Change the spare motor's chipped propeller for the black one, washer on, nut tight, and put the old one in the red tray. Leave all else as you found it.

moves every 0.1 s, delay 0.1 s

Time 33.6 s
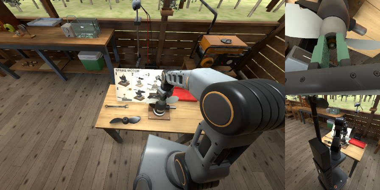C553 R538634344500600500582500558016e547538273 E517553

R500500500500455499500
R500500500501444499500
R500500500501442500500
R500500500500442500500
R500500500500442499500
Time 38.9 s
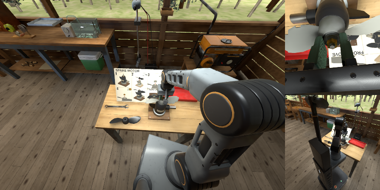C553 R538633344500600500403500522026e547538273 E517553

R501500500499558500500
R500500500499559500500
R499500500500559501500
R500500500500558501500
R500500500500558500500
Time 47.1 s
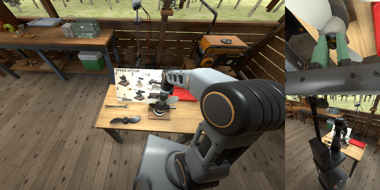C553 R538633344500600500514500599016e547538273 E517553

R501500500501441500500
R501500500501442499500
R501500501500441499500
R501500501500441499500
R501500501501442499500
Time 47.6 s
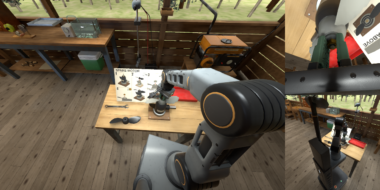C553 R538633344500600500413500549016e547538273 E517553

R501500501501442499500
R500500501501441499500
R500500501500441499500
R500500501500442499500
R500500501500442500500
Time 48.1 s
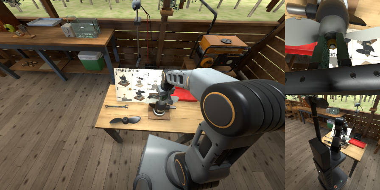C553 R539633344500600500416500446016e547538273 E517553

R500500501501441500500
R499500501501441500500
R499500501501441499500
R499500500501441499500
R499500500500442500500
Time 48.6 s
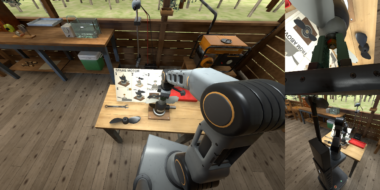C553 R539633344500600500499500400016e546538273 E517553

R499500500500442500500
R499500500501441500500
R499500500501441500500
R499500500500442499500
R500500500500445499500
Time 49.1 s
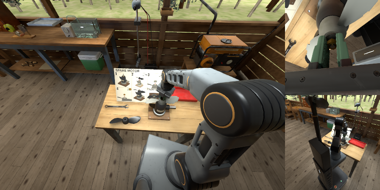C553 R538633344500600500593500463016e546538273 E517553

R500500500500466500500
R500500500500488500500
R500500500500498500500
hold
R500500500500500500510
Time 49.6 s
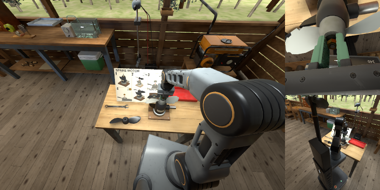C553 R539633344500600500600500492016e547538273 E517553

hold
hold
hold
hold
hold
R500500500500504500500
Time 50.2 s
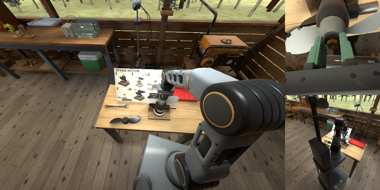C553 R539633344500600500600500492026e547538273 E517553

R500500500500524500500
R500500500500546501500
R500500500500556501500
R500500500500558500500
R500500500500558500500
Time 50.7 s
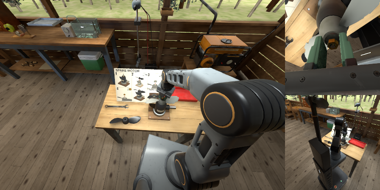C553 R538633344500600500566500424026e547538273 E517553

R500500500500559501500
R500500500499559501500
R500500500499558501500
R500500500500559500500
R500499499500559500500
